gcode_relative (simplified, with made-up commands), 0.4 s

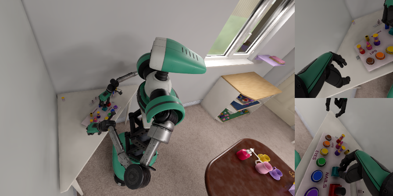R 324 -214 76, 1 1 -100, 77 64 1, 12, tips 15 32 124, 24 59 125, 6 60 125, -10 42 56, -22 42 50. L 375 74 122, 0 0 -100, -90 43 0, 38, tips 15 -21 125, 24 -73 126, 6 -73 126, -10 -40 66, -21 -39 60. Base. Camera 292 571 1019, -28 -66 -70, -96 16 23

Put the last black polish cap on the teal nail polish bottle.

T1 G91 G1 X0.3 Y0.2 Z-0.8 A0.0 B0.0 C-6.0 S0.0
T2 G91 G1 X0.0 Y0.0 Z0.0 A0.0 B0.0 C0.0 S37.9
